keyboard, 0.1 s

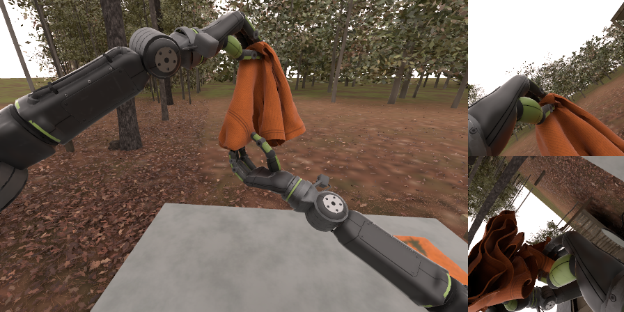R 34 148 454, -45 -84 30, -69 54 48, 30, tips 15 27 123, 21 71 125, 4 73 125, -13 72 122, -28 74 109. L 50 -42 502, 69 43 59, -32 90 -28, 0, tips 22 -44 122, 21 -61 128, 1 -50 126, -13 -47 122, -28 -49 109. Base. Head 5 22. Camera 620, 0 38 93, 100 0 0

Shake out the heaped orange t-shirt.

R> a1 r1 w1 x1 index 0 -2 1
